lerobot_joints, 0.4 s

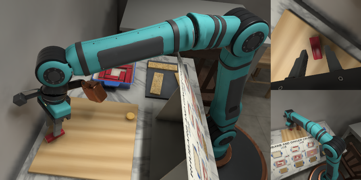R joints -25 11 88 6 68 152, 738 345 64, 15 17 -97, 79 -62 1, 38. Base. Camera 466 681 606, 6 -72 -69, -99 -15 7
{"j1.pos": -25.5, "j2.pos": 11.3, "j3.pos": 88.4, "j4.pos": 5.7, "j5.pos": 68.1, "j6.pos": 152.0, "grip.pos": 34, "forward.pos": 0.0, "left.pos": 0.0, "turn_left.pos": 0.0}

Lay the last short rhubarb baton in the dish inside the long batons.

{"j1.pos": -25.5, "j2.pos": 11.4, "j3.pos": 88.8, "j4.pos": 5.8, "j5.pos": 67.7, "j6.pos": 153.4, "grip.pos": 34, "forward.pos": 0.1, "left.pos": -0.1, "turn_left.pos": 0.0}
